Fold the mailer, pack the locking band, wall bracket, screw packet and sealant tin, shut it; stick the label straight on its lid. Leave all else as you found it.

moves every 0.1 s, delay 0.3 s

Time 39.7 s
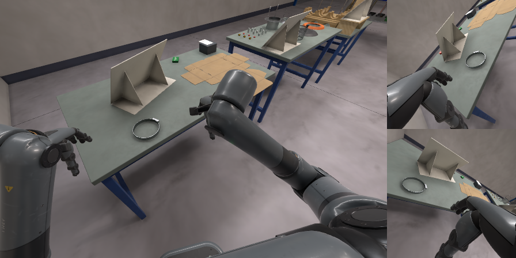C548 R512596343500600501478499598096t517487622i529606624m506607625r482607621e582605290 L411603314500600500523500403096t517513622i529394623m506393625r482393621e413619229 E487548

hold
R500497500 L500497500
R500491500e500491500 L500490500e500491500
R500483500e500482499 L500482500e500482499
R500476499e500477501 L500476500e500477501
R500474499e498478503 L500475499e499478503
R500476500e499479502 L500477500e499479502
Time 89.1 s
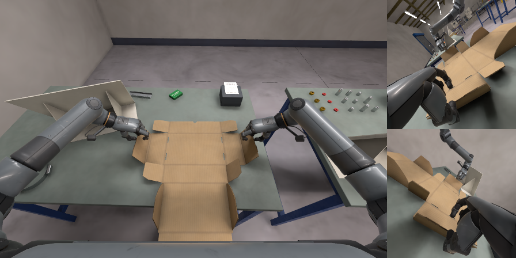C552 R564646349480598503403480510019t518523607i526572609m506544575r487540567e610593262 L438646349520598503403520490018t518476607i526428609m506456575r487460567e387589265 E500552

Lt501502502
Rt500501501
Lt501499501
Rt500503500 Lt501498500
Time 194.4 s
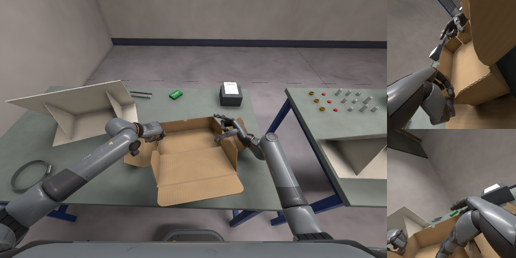C552 R527642362404524512505471595071t517487620i529605624m506544575r487540566e575621247 L456653354497598521419510442000t513466608i524453607m506454561r486458556e392600256 E500552

Lt511484490
Rt494497498
hold
hold
hold
Lt512483490i499510492
hold
hold
Rt494497498
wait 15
Rt495497498
hold
hold
hold
Lt506485491
hold
hold
hold
hold
hold
Rt494497498
hold
hold
hold
hold
hold
hold
hold
Rt493497499
hold
hold
hold
hold
hold
hold
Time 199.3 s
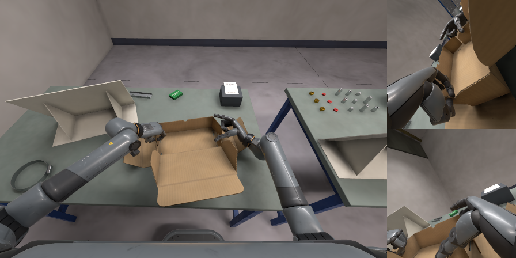C552 R527642362404524512505470595069t517489622i529605624m506544575r487540566e575621247 L456653354497598521419510442000t513465608i524454608m506454561r486457556e392600256 E500552

hold
hold
hold
hold
hold
hold
hold
hold
hold
hold
hold
hold
hold
Rt494495497
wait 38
R498507499499496500500t496502500i500495501
R496508498497492500500t499507501i499491501
R495508498497491500500t499505502i499491501
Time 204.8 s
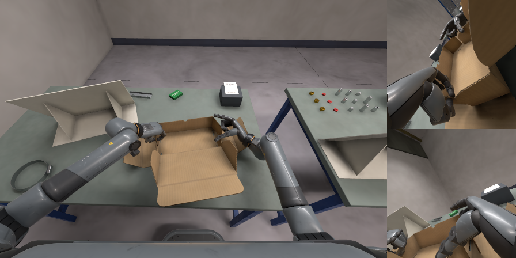C552 R527642362404524512505470595070t517488621i529605624m506544575r487540566e575621247 L456653354497598521419510442000t513465608i524454608m506454561r486457556e392600256 E500552

R496508499498491500500t499503501i500494500
R496507499497490500500
R495508498496490500500i500499500
R496509498495491500500t495498498
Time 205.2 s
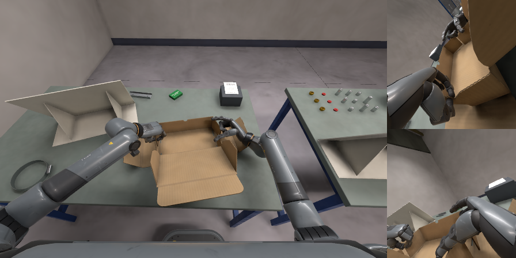C552 R525643361403524499493475596055t520498625i528595625m506544575r487540566e577620252 L456653354497598521419510442000t512465608i524454608m506454561r486458556e392600256 E500552

R498510498494494499500
R500512499491498498500t493499499
R501515500488502498500t493498499
R502518501486503498500t493498499
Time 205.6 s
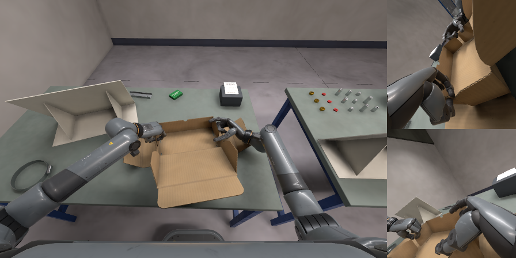C552 R524644359404524485480482596052t521500624i528594625m506544575r487540566e579618258 L456653354497598521419510442000t512465608i524454608m506454561r486458556e392600256 E500552

R501520501485503499500m500501500
R502522501488502499500
R502523500492501500500t499500500
Rm500501501
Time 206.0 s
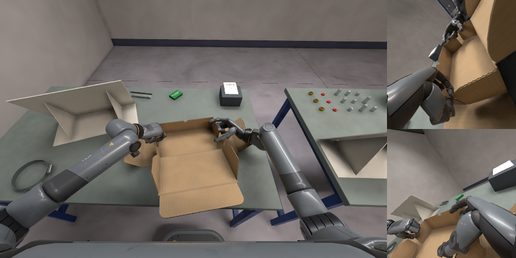C552 R524644360404525485483496599054t515498623i528594625m506543574r487540566e582617258 L456654354497598521419510443000t512465608i524454608m506455562r486458556e393600257 E500552

Rt502501500 L498509504
Rt503501500
hold
R503521501t501498500i500502500m500501502
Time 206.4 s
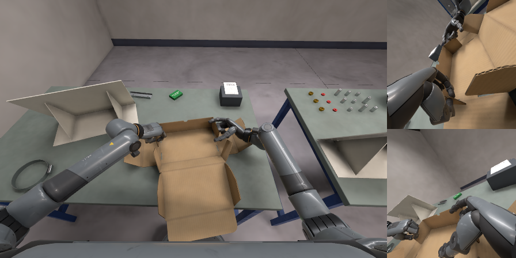C552 R524644361405527486484497599054t514498623i528594625m506544574r487540566e583617258 L456654354497598521419510443000t512465608i524454608m506455562r486458556e393600257 E500552

R503510502496500501500t501493500i501507500 L498510504
R505498503499501500500t500489499i501511499 L498512504
R514488506497503499500
R522481507495506497500t500495499 L497514501
R530487503495508493500m500499499e525489488 L497514500
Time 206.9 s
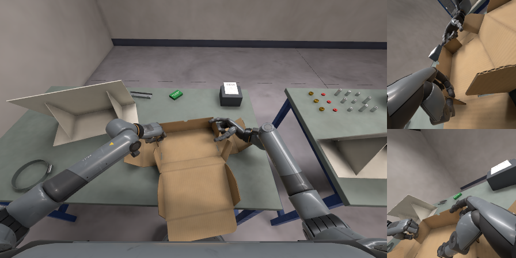C552 R525644360405528486485495599061t517494623i528599625m506544575r487540566e583617255 L456653354497598521419510443000t512465608i524454608m506455562r486458556e393600256 E500552

R534496500496509491500
R534503498496510490500 L498514500
R530508494496510490500
R519515488496510490500 L497514500
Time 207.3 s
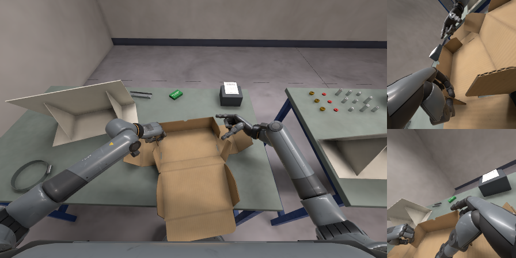C552 R536637361407535494494501600072t517487622i529605624m506544575r487540566e593613250 L456654354498598521419511442000t512465608i524454608m506455562r486458556e392600256 E500552

R508521484496510491500
R490519487497507495500
R475514495497503499500
R469510500
